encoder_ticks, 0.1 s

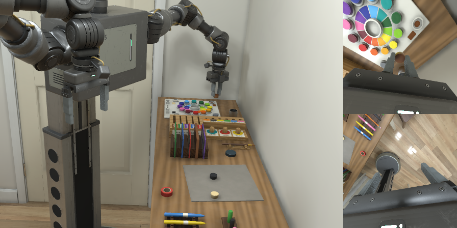R joints 148 53 -123 136 -78 33 167, 361 -349 406, 0 0 -100, 0 -100 0, 110. L joints 73 107 -112 80 -53 11 39, 126 771 100, 0 0 -100, 46 89 0, 26. Torso joints 817. Base. Camera 1106 -1029 833, -53 75 -39, 81 59 5
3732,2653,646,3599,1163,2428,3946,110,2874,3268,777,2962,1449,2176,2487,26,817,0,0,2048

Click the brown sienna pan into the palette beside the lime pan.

3731,2653,645,3599,1163,2428,3946,110,2867,3253,715,2836,1495,2262,2466,0,817,0,0,2048
